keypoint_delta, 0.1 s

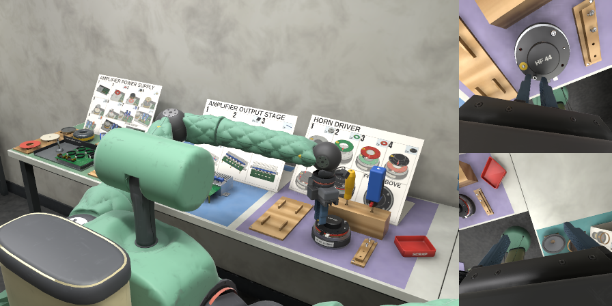R 595 493 902, 0 100 0, 82 0 -57, 110. L 283 744 1192, 0 100 0, 31 0 -95, 19. Camera 828, 0 40 92, 100 0 0

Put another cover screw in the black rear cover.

R500500499499499501499499501 L522462491503501502495501499
